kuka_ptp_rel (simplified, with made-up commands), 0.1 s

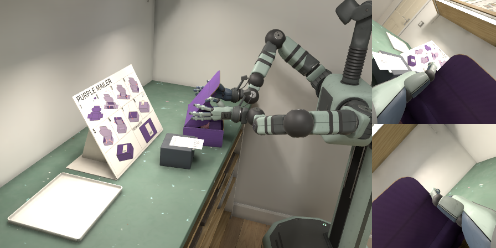R joints 129 21 33 119 6 73 67, 599 -84 158, 74 67 10, 68 -73 -11, 26, tips 50 72 62, 22 97 101, 3 124 91, -15 122 82. L joints 103 36 58 116 -30 68 5, 604 54 160, 70 -71 9, -71 -69 12, 20, tips 54 -74 60, 21 -90 104, 3 -123 91, -15 -122 82. Torso joints 566. Base. Camera 644 1462 699, 2 -91 -41, -100 -5 7

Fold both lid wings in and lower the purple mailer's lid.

R: PTP_REL {A1 0.27, A2 -0.33, A3 -0.51, A4 0.14, A5 -0.54, A6 -0.22, A7 0.18}
R: GRIP(25.0)
R: SET_thumb({thumb_x 0.2, thumb_y -1.1, thumb_z 1.0})
L: PTP_REL {A1 -0.18, A2 0.20, A3 0.29, A4 0.14, A5 0.39, A6 -0.16, A7 0.17}
L: GRIP(16.7)
